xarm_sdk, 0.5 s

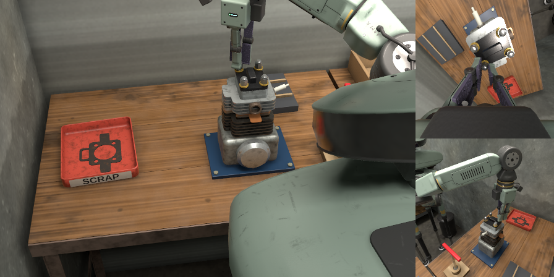R 749 -7 248, 0 0 -100, -81 59 0, 13. Base. Camera -133 288 846, 73 -19 -66, -26 -97 -2
arm.set_servo_cartesian([749.1, -7.1, 248.4, -180.0, 0.2, -126.1])
arm.set_gripper_position(95)
base.move(0.0, 0.0, 0.0)

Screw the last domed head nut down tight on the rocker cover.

arm.set_servo_cartesian([750.6, -9.0, 248.3, -180.1, 0.1, -190.1])
arm.set_gripper_position(55)
